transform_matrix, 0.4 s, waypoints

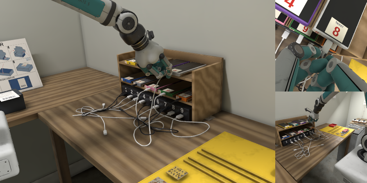R 694 -22 175, 57 3 -82, -17 -97 -15, 13, tips 0 -15 145, -21 7 89, 9 12 147, 13 2 114, 9 -8 116. Base. Camera 165 -793 459, 45 83 -34, 86 -50 -7
matrix: 0.800 -0.174 0.574 0.694 -0.230 -0.973 0.026 -0.022 0.553 -0.153 -0.819 0.175; gripper: 0.013; thumb: 0.000 -0.015 0.145; index: -0.021 0.007 0.089; middle: 0.009 0.012 0.147; ring: 0.013 0.002 0.114; little: 0.009 -0.008 0.116
base: 0.000 0.000 0.000

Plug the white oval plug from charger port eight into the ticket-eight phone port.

matrix: 0.800 -0.174 0.574 0.695 -0.230 -0.973 0.026 -0.021 0.554 -0.153 -0.819 0.174; gripper: 0.014; thumb: 0.000 -0.016 0.146; index: -0.020 0.007 0.093; middle: 0.008 0.011 0.147; ring: 0.010 -0.012 0.101; little: 0.015 0.005 0.100
